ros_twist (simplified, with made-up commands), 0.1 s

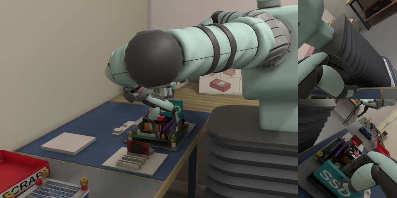R 354 -197 95, -9 4 -99, 10 99 3, 3, tips 13 31 105, 20 47 106, 5 47 105. L 274 218 132, -1 0 -100, 87 50 -1, 25, tips 12 -21 104, 20 -58 105, 6 -58 105. Base. Camera 82 979 449, 28 -92 -27, -96 -29 0

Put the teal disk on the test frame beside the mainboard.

right_twist: {linear: {x: -0.001, y: 0.002, z: -0.016}, angular: {x: 0.00, y: 0.00, z: 0.00}}
right_gripper: {position: 0.001}
right_thumb: {thumb_x: 0.000, thumb_y: 0.000, thumb_z: 0.000}
right_index: {index_x: 0.000, index_y: 0.000, index_z: 0.000}
right_middle: {middle_x: 0.000, middle_y: 0.000, middle_z: 0.000}
left_twist: {linear: {x: 0.000, y: 0.000, z: 0.000}, angular: {x: 0.00, y: 0.00, z: 0.00}}
left_gripper: {position: 0.025}
left_thumb: {thumb_x: 0.000, thumb_y: 0.000, thumb_z: 0.000}
left_index: {index_x: 0.000, index_y: 0.000, index_z: 0.000}
left_middle: {middle_x: 0.000, middle_y: 0.000, middle_z: 0.000}
cmd_vel: {linear: {x: 0.000, y: 0.000}, angular: {z: 0.00}}
